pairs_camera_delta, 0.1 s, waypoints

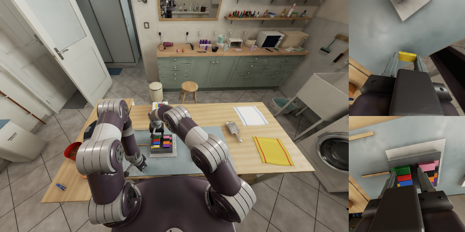R -119 141 858, -1 65 76, 100 -2 4, 56. L -215 340 769, 0 65 76, 76 49 -43, 44. Base. Camera 855, 0 -65 -76

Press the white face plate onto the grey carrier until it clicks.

R: position x=+163 y=+34 z=-26 rotation rx=+0.0 ry=+0.5 rz=-0.1 | L: position x=+46 y=-98 z=-8 rotation rx=+0.1 ry=-19.2 rz=-22.3 grip=-11 | base forward=+0 left=+0 turn_left=+0.0
